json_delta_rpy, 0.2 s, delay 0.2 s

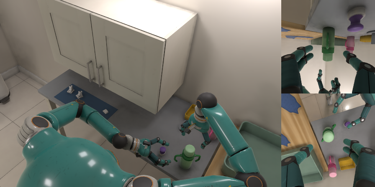R 434 -282 231, 0 1 -100, 30 95 1, 80, tips 0 -49 145, 12 47 147, -12 48 147. L 386 -189 99, 43 -84 -33, 89 46 1, 80, tips 0 49 146, 12 -47 146, -12 -48 146. Base. Camera -194 -353 1063, 63 34 -70, 51 -86 3

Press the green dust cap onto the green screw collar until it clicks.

{"right": {"grip": 0.64}}
